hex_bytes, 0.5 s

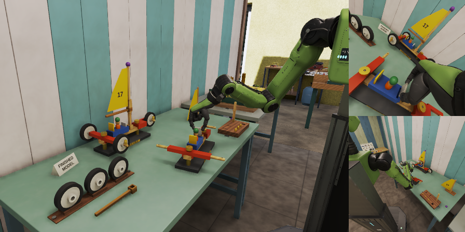R 117 355 950, 3 100 0, -92 3 39, 15, tips 15 26 124, 15 67 125, 6 45 63, -10 43 56. Base. Camera 493, 1 31 95, 100 -3 0

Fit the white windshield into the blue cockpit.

8077F283E7F58057B7FFF8008008008077F37FA800800800800800800800800800
